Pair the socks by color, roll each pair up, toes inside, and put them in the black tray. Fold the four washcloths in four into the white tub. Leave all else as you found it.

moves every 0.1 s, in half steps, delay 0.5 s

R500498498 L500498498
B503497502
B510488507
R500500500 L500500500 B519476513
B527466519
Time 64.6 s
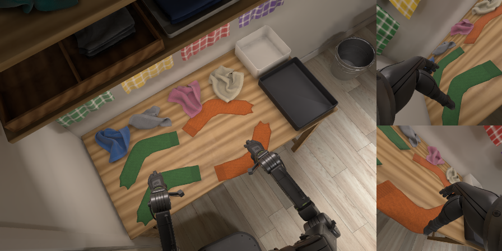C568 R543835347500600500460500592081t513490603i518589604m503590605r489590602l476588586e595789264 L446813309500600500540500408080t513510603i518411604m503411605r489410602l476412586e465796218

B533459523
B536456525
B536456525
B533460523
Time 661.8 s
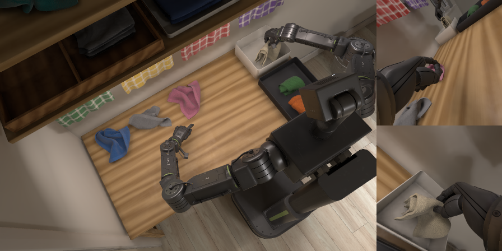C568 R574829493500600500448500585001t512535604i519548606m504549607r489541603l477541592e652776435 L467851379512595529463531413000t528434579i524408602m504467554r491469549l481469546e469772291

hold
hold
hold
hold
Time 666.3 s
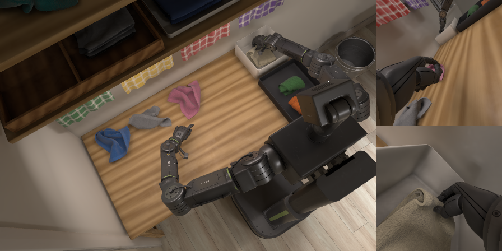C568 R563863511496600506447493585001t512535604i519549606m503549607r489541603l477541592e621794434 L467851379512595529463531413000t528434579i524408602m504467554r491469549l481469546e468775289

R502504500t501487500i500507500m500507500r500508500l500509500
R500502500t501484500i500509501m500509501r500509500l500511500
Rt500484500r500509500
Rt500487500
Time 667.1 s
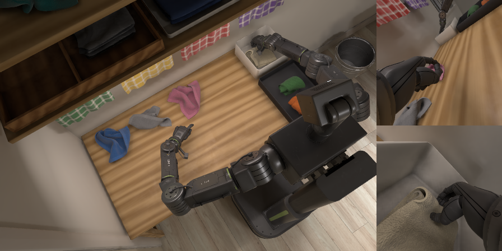C568 R562865512496600506447493585031t513516604i517560605m503560605r490560602l476562592e618794434 L467851379512595529463531413000t528434579i524408602m504467554r491469549l481469546e468775289

R505468495t500502501
R505456493t500503500
R505450491t500505500e544482516
R506448487t500505500
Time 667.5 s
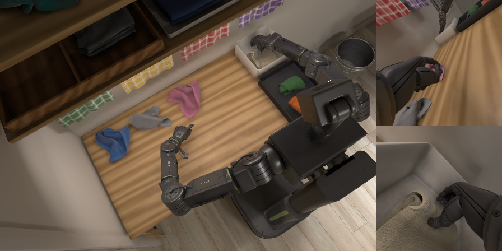C568 R562865512496600506447493585045t513507604i517564606m503565606r489565602l476566592e617794434 L467851379512595529463531413000t528434579i524408602m504467554r491469549l481469546e468775289

R506450483
R506450481
R509456479t499501500
R509460479
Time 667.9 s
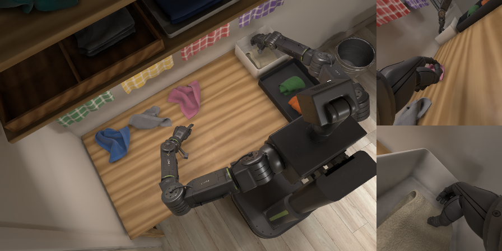C568 R562860511496600506447493585043t513508605i517564606m503565606r489565602l476566592e622793435 L467851379512595529463531413000t528434579i524408602m504467554r491469549l481469546e468775288

R508470481t500501500
R506476485
hold
hold
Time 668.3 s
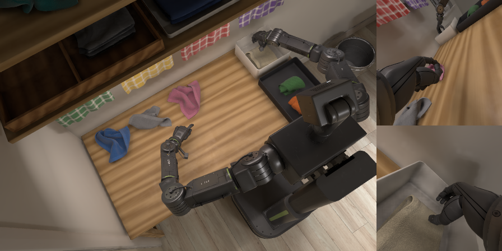C568 R563851509496600507447492585039t513513605i517564606m503565606r489565602l476566592e631790437 L467851379512595529462531413000t528434579i524408602m504467554r491469549l481469546e468775288

hold
hold
Lt500502502
Lt499513513i498501501m500501510r500502503
